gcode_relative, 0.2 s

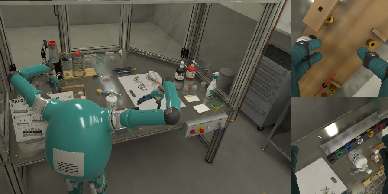R 244 -380 343, 4 41 -91, -20 90 39, 126, tips 0 -75 146, 12 74 147, -12 74 147. L 514 398 144, 16 -6 -99, -45 -89 -2, 56, tips 0 37 146, 12 -36 147, -12 -36 146. Base. Camera -1041 -424 1334, 81 5 -58, 13 -99 11

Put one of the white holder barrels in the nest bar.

T2 G91 G1 X14.4 Y42.2 Z-2.5 A-1.6 B-1.7 C4.1 S56.4
